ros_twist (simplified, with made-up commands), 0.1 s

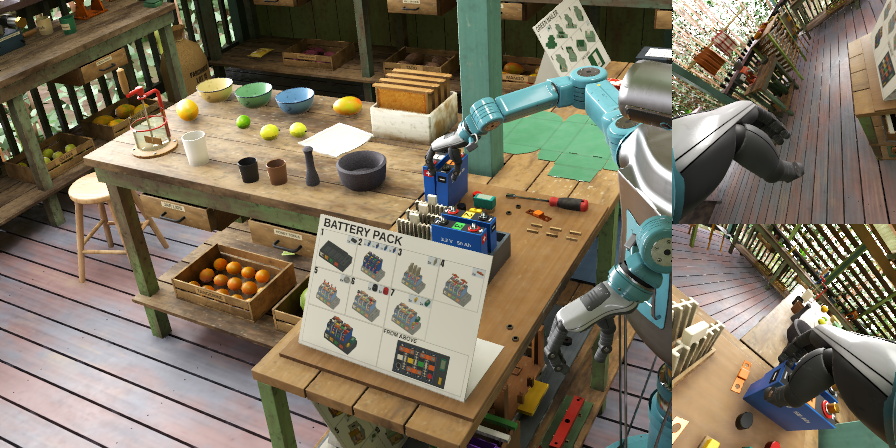R 434 -579 1000, 8 -7 -99, 77 -63 11, 45, tips 15 17 125, 21 77 125, 4 78 125. L 449 431 1195, 0 0 -100, -100 -1 0, 43, tips 15 -18 125, 21 -76 126, 5 -76 126. Base. Camera 826 1328 2036, -4 -86 -51, -99 12 -12

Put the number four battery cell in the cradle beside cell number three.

right_twist: {linear: {x: -0.055, y: -0.060, z: 0.000}, angular: {x: 0.00, y: 0.00, z: 0.00}}
right_gripper: {position: 0.044}
right_thumb: {thumb_x: 0.000, thumb_y: 0.000, thumb_z: 0.000}
right_index: {index_x: 0.000, index_y: 0.000, index_z: 0.000}
right_middle: {middle_x: 0.000, middle_y: 0.000, middle_z: 0.000}
left_twist: {linear: {x: 0.000, y: 0.000, z: 0.000}, angular: {x: 0.00, y: 0.00, z: 0.00}}
left_gripper: {position: 0.043}
left_thumb: {thumb_x: 0.000, thumb_y: 0.000, thumb_z: 0.000}
left_index: {index_x: 0.000, index_y: 0.000, index_z: 0.000}
left_middle: {middle_x: 0.000, middle_y: 0.000, middle_z: 0.000}
cmd_vel: {linear: {x: 0.000, y: 0.000}, angular: {z: 0.00}}
